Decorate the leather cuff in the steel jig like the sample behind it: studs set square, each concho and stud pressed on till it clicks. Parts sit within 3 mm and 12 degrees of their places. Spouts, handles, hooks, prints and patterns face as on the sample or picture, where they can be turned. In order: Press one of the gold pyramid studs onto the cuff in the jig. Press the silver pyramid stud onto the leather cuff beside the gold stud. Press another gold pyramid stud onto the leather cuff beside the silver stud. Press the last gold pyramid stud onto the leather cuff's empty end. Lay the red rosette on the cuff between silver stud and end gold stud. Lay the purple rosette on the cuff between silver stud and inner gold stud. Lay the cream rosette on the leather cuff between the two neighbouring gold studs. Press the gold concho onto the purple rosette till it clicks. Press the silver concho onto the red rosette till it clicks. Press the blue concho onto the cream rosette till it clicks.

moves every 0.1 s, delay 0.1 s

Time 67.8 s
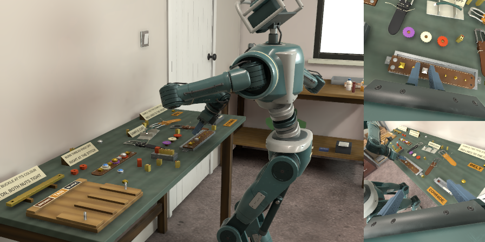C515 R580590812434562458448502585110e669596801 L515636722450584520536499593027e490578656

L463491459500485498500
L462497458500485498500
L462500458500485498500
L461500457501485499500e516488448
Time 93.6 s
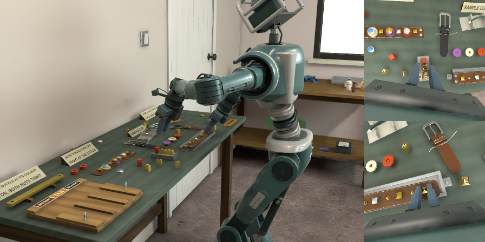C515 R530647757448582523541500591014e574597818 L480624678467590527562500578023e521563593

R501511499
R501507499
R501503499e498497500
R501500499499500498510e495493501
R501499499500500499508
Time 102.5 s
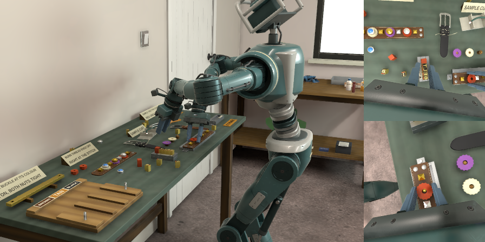C515 R513647717483591462409500541038e549573804 L480625678467591527562500578023e520563593

R500500499
hold
hold
R501500500500500500507
hold
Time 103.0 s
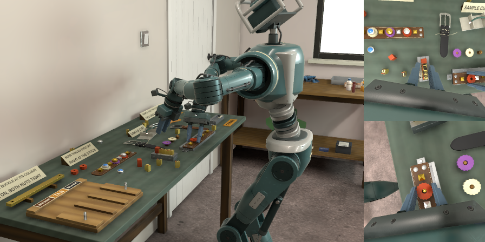C515 R513647716483591462409500541038e548573804 L480625678467591527562500578023e520563593

hold
hold
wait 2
R500494500
R498489500
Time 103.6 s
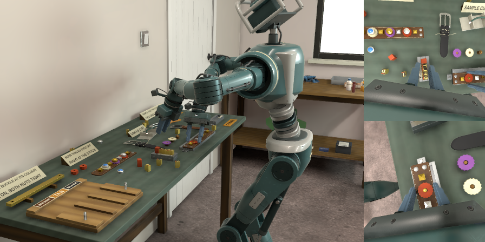C515 R513647716483591462409500541045e549572804 L480625678467591527562500578023e520563593

R488484501
R477484502500500500504e495489494
R463489503e494493492
R452495504499501501500e492501487
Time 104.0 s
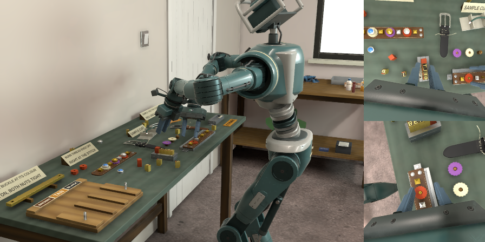C515 R504641717483591462409500541049e547569802 L480624678467591527562500578023e520563593

R448501505
R451504505499501501500
R467510503
R483514501
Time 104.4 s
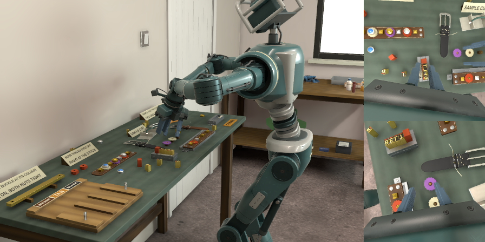C515 R485642719482590461409500542049e543573795 L480625678467591527562500578023e520563593

R495512500
R499506501
hold
R500501500
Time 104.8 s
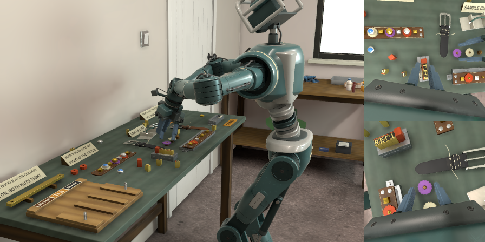C515 R484646719482590461409500542049e543575794 L480625678467591527562500578023e520563593

R500501500
hold
hold
R500502499
R499503498
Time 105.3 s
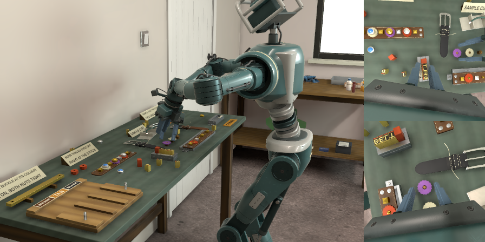C515 R484646719482590461409500542049e543575794 L480625678467591527562500578023e520563593

R498506497
R498508496
R499508496
R499505498
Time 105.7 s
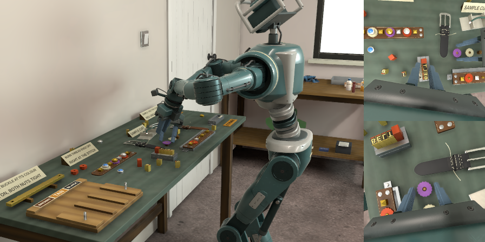C515 R483649718482590461409500542049e543577792 L480625678467591527562500578023e520563593

R499502499
hold
hold
R500500500500500500489
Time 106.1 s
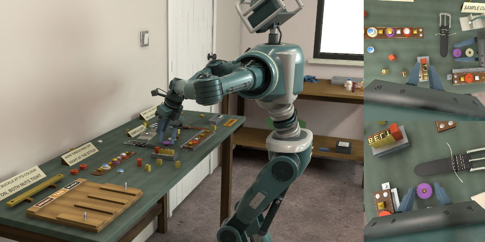C515 R483650717482590461409500542049e542577791 L480625678467591527562500578023e520563593

hold
hold
hold
R500500500500500500497
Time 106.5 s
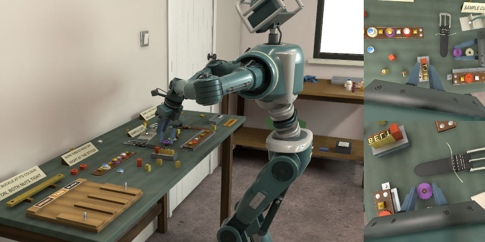C515 R483650717482590461409500542038e542577791 L480625678467591527562500578023e520563593

hold
hold
hold
R500495500
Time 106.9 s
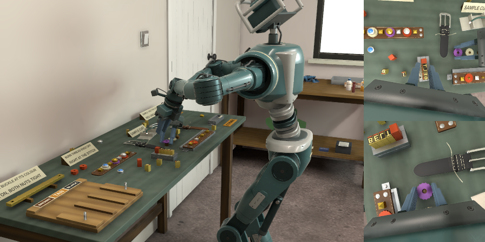C515 R483650717482590461409500542036e542577791 L480625678467591527562500578023e520563593

R502489501
R509481503500500500503
R518478507
R532483513500499500497
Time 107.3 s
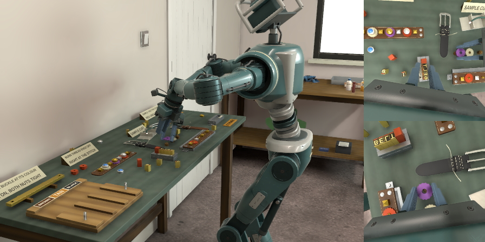C515 R485645718482590461409500542038e543575794 L480625678467591527562499578023e520563593

R544491518
R549496519
R550499519500499499500
R549502519e524492530
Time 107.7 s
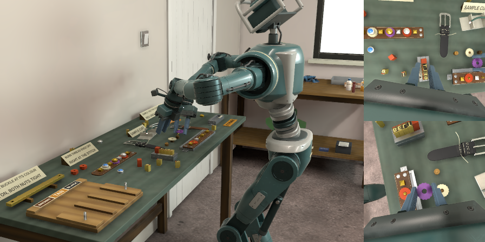C515 R504640725482590461409499541036e553568810 L480625678467591527562499578023e521563593

R546505518500499499500
R532509512
R516513506500499500500
R505511502
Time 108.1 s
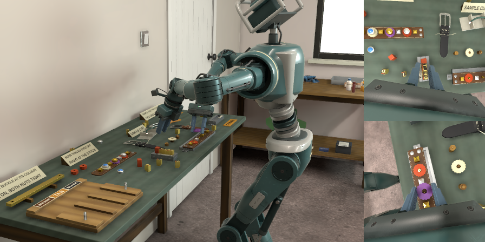C515 R520642731483590461408500540036e560569818 L480624678467591527562500578023e521563593

R502506501
hold
R500501500
hold
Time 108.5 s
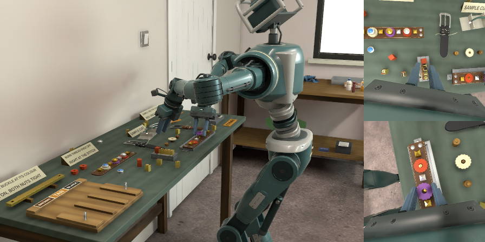C515 R520645732483590461408500540036e560569818 L480625678467591527562500578023e520563593

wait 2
R499502500
R499504500
R500506500
R500506500
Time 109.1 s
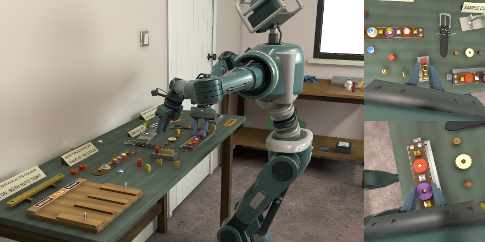C515 R520646732483590461408500540036e560570818 L480625678467591527562500578023e520563593

hold
R500501500
hold
hold
R500500500500500500509
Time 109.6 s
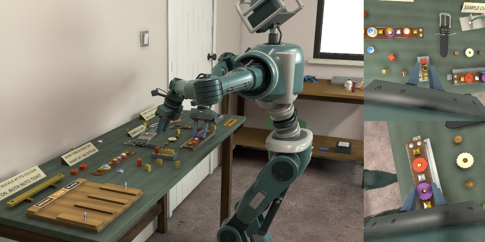C515 R520647732483590461408500540036e560571817 L480625678467591527562500578023e520563593

hold
hold
hold
hold
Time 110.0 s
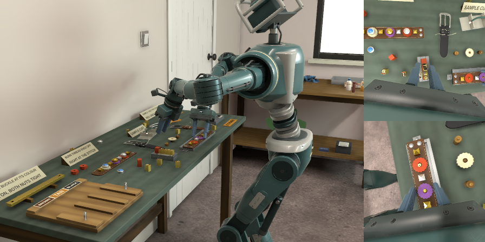C515 R520647732483590461408500540045e560571817 L480625678467591527562500578023e520563593

hold
R500495500
R498489500
R488484500
R476483501500501500503
R461488501
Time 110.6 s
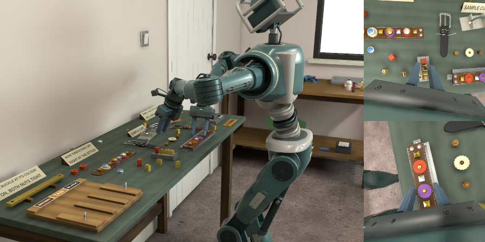C515 R517643732483590461408500540045e559568817 L480625678467591527562500578023e520563593

R451495501501501500500
R447501501
R450505501500502500500e482505478
R466510501
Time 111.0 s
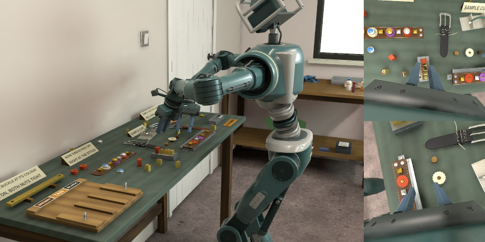C515 R497641733483591462409500541048e551569808 L480625678467591527562500578023e520563593

R482513501
R494511501
R499507500
hold
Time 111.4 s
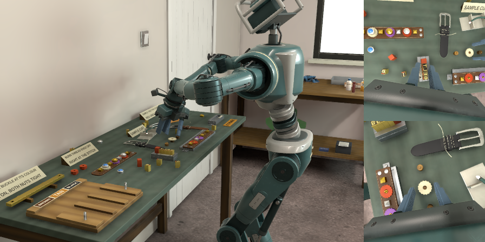C515 R490646733482591462409500542048e550572806 L480624678467591527562500578023e521563593

hold
hold
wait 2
R500502500
R499504499
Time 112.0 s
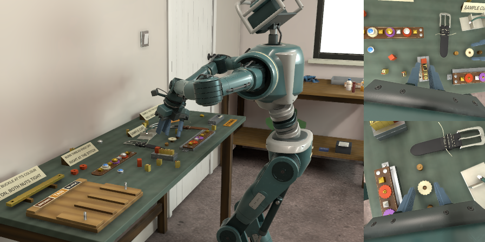C515 R490646733482591462409500542048e550572806 L480625678467591527562500578023e521563593

R499506497
R499508496
R499507497
R499505498
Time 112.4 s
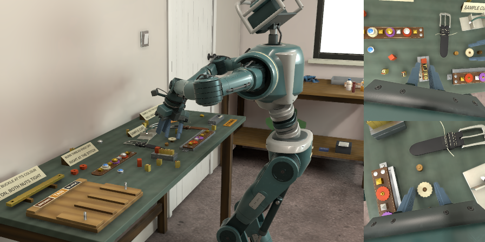C515 R490649732482591462409500542048e549574804 L480625678467591527562500578023e521563593

hold
hold
R500500500500500500489
hold
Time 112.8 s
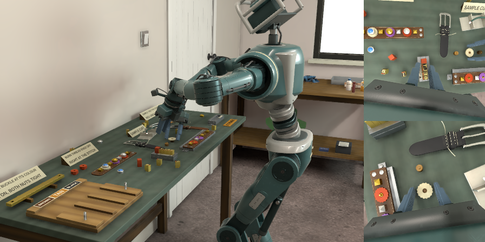C515 R489649731482591462409500542048e549574804 L480625678467591527562500578023e521563593

hold
hold
hold
hold
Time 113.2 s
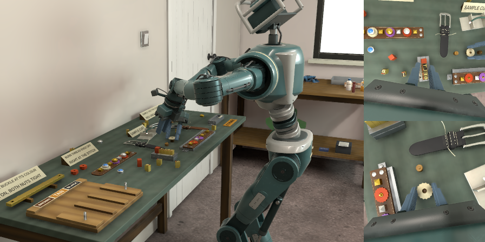C515 R489649731482591462409500542037e549574804 L480625678467591527562500578023e521563593

hold
hold
R500495500
R502489501
R509481504
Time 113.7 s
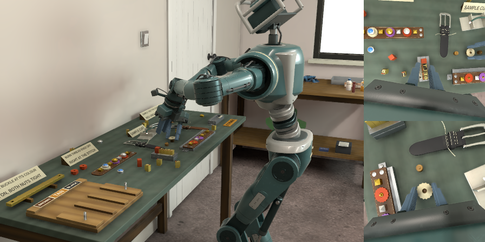C515 R489649731482591462409500542037e549574804 L480625678467591527562500578023e521563593

R520478508500499500500
R533483514
R544491519
R550497521500499499500
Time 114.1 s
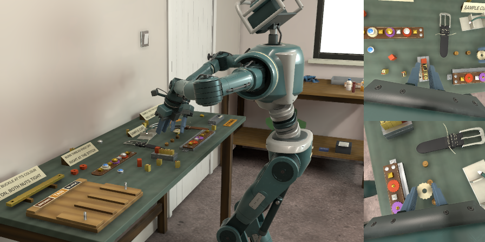C515 R500641736482591462409499542037e557567815 L480625678467591527562499578023e521563593

R551500521
R550502521
R546505520500499500500
R532509514e523501514
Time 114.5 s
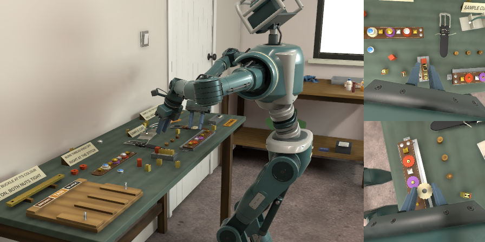C515 R518640743482591462409500541037e568566824 L480625678467591527562499578023e521563593

R517513507500499499500
R506511502
R501507500
hold
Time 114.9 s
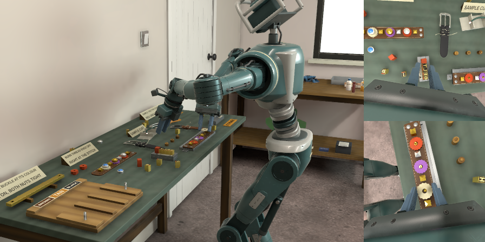C515 R527644747483591461408500540037e574567828 L480625678467591527562500578023e520563593

R500501500
hold
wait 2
R500502501
R500504501
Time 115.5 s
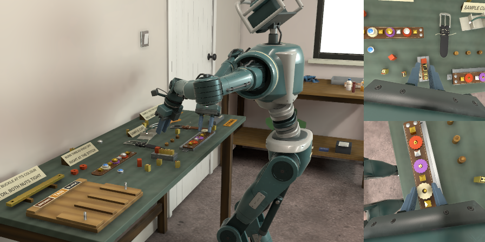C515 R527645747483591461408500540037e574568828 L480625678467591527562500578023e520563593

R500506501
R500505500
R500503500
hold
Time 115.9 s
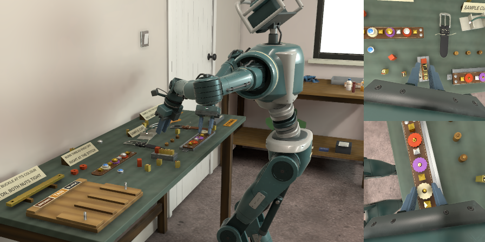C515 R527647747483591461408500540037e574569828 L480625678467591527562500578023e520563593

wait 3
R500500499
hold
R500500499500500500508
hold
R500500500
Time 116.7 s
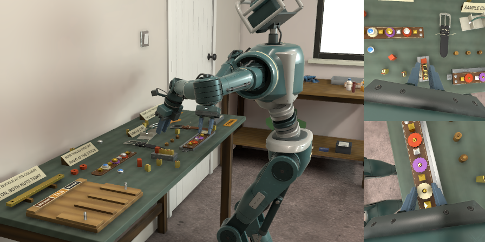C515 R527647747483591461408500540040e574569828 L480625678467591527562500578023e520563593

hold
hold
hold
R500495500
R500488501500501500500
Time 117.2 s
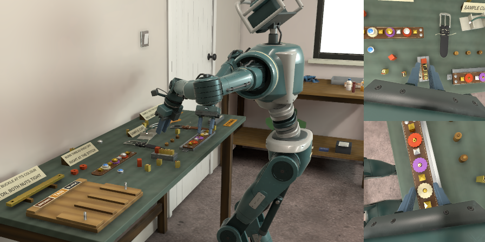C515 R527647747483591461408500540045e574569828 L480625678467591527562500578023e520563593

R500479503500505500500
R499474507500510500490
R499474517500514500500
R500478527500517500500e526487513
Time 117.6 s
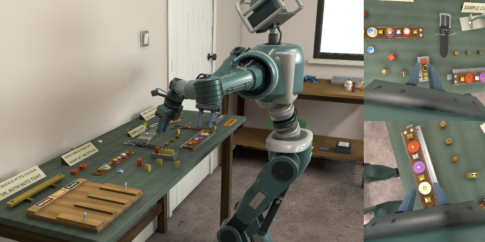C515 R527638749479591463413500549040e577565829 L480625678467591527562499578023e520563593

R500486534500519500500e531489513
R500494538500519499500
R500498540500519499500
R500499540500519500500
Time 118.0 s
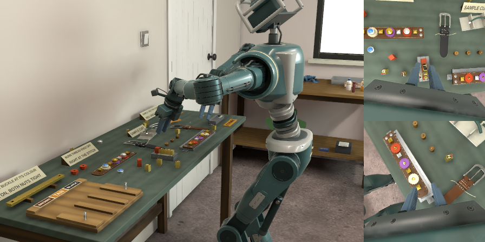C515 R527633766470591471432501573035e593561836 L480625678467591527562499578023e521563593

R500500540501519500500
R500501540501518500500
R500501541500518500500
R500500541500519500500
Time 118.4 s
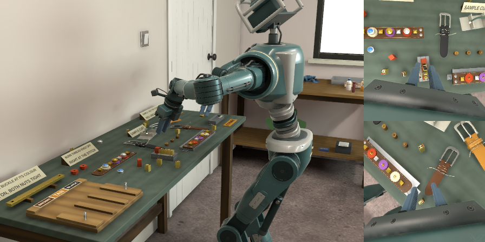C515 R527633783463591480454500589035e606562838 L480625678467591527562499578023e521563593

R500500540500519499500
R501500539500519499500e519498501
R501500540500519500500e518498501
R501500541500519500500e517499499
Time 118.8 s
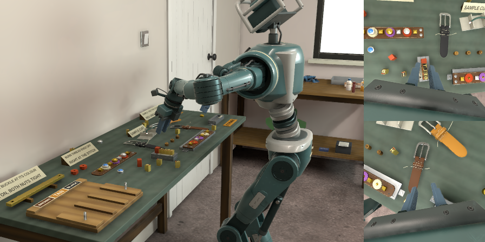C515 R528633800459591491480501598035e615562838 L480625678467591527562499578023e520563593

R500500541500519500500
R500500540500519500500
R501500540501519500500
R502500541501519500500
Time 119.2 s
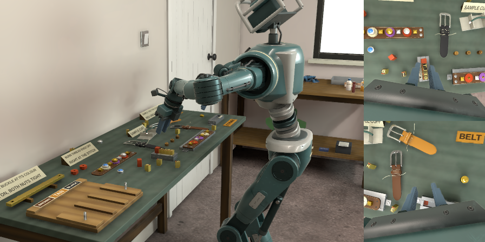C515 R528633818459591503508500600035e621562838 L480625678467591527562499578023e520563593

R501501541500519500500
R501502540500519500500
R501505539500518499500
R502510537500518499500
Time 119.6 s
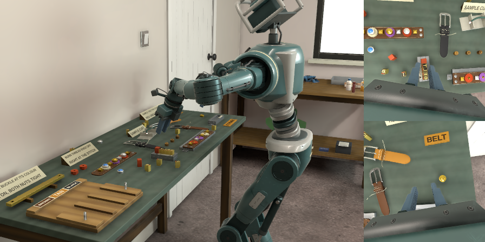C515 R529634832460591513532500595035e622563837 L480625678467591527562500578023e520563593

R501519531500519500500
R501526523500518500500e488502502
R501526513500513500500
R500519505501507500500
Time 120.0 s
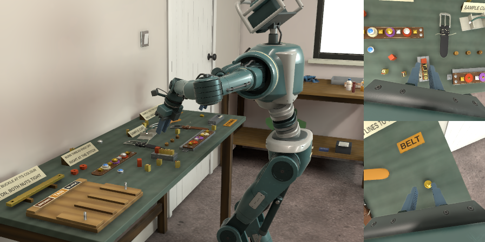C515 R530643845466591523557501583035e618564838 L480625678467591527562499578023e521563593

R501513501
R500506500500501500500
R500502500
hold
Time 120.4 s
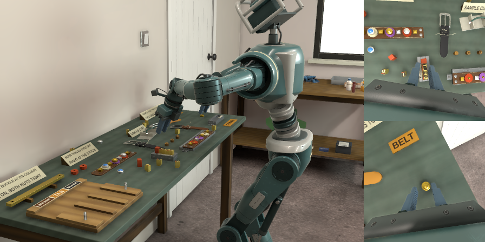C515 R530647845467591524559500581035e617565838 L480625678467591527562500578023e521563593

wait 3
R500502501
R499504503
R497508505
R496510505
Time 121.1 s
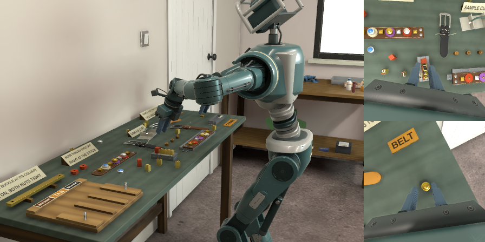C515 R530648846467591524559500581035e616565838 L480625678467591527562500578023e521563593

R496509503
R498506502
R499503501
hold
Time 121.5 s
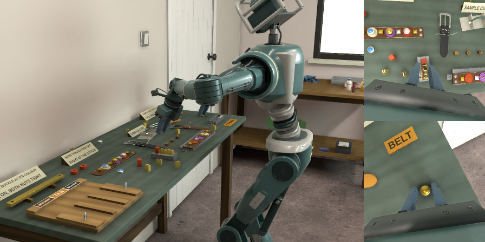C515 R528651847467591524559500581035e614566838 L480625678467591527562500578023e521563593

R500500500500500500465
hold
hold
hold
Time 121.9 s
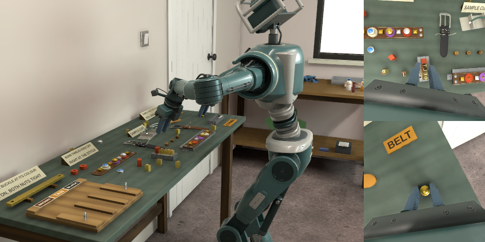C515 R528651847467591524559500581024e614566838 L480625678467591527562500578023e521563593

hold
hold
R500494500
R500487500500499500500
R499476497500495500500
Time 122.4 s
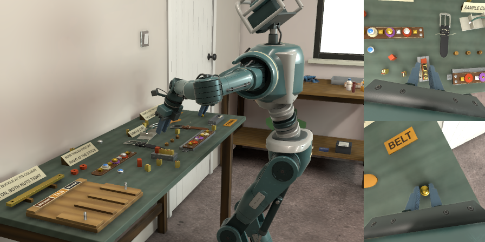C515 R528649847466591524558500581023e615566838 L480625678467591527562500578023e521563593

R499467492500491500500
R497464478500488500500
R497469464500486500500
R496480452500484500500e500495501
